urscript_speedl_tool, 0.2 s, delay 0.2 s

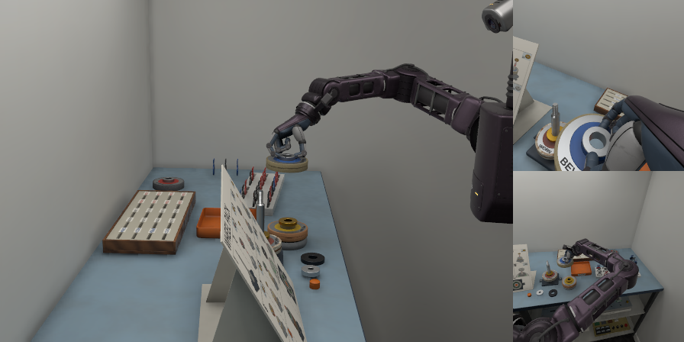R 79 372 1478, 2 88 -47, -100 0 -4, 19, tips 13 17 91, 14 60 92, 5 38 53, -9 35 47, -18 35 42. Base. Camera 1492, 0 26 96, 100 -2 0

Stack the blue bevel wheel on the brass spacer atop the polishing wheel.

speedl(in_tool([-0.021, 0.001, 0.029, 0.00, 0.00, 0.00]), a=5)
rq_move(244)
set_thumb([0.000, 0.000, 0.000])
set_index([0.000, 0.000, 0.000])
set_middle([0.000, 0.000, 0.000])
set_ring([0.000, 0.000, 0.000])
set_little([0.000, 0.000, 0.000])
set_base([0.000, 0.000, 0.00])
